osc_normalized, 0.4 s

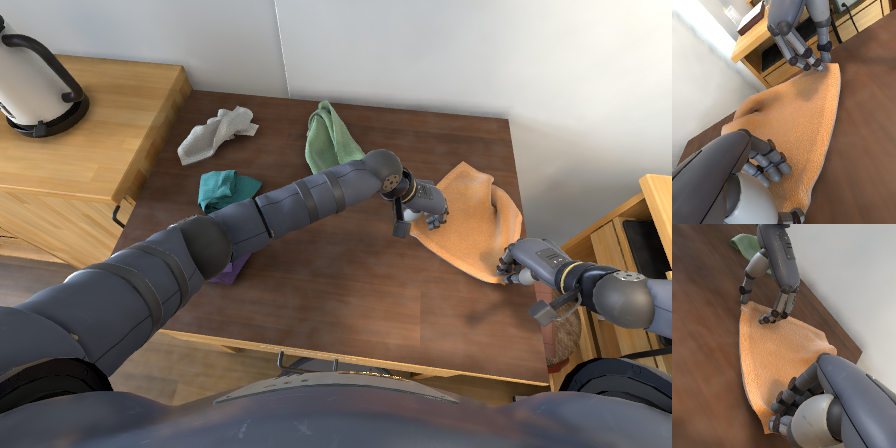R 334 -336 837, 5 1 -100, 95 31 5, 1, tips 15 37 126, 20 53 126, 2 52 126, -12 47 122, -27 49 109. L 451 -184 817, 1 -2 -100, -13 99 -2, 37, tips 15 -20 124, 21 -72 125, 4 -72 125, -13 -72 121, -27 -73 109. Base. Head 0 62. Camera 114 0 1456, 47 0 -88, 0 -100 0

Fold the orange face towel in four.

[0.000, 0.000, 0.000, 0.000, 0.000, 0.000, 1.00, 0.000, 0.000, 0.000, 0.000, 0.000, 0.000, 0.000, 0.000, 0.000, 0.000, 0.000, 0.000, 0.000, 0.000, 0.000, 0.005, -0.033, -0.007, 0.000, 0.000, 0.000, 0.45, -0.001, -0.020, 0.001, 0.000, 0.032, 0.006, 0.000, 0.034, -0.003, 0.000, 0.045, 0.000, -0.001, 0.043, 0.000, 0.000, 0.000, 0.000, 0.000, 0.000]
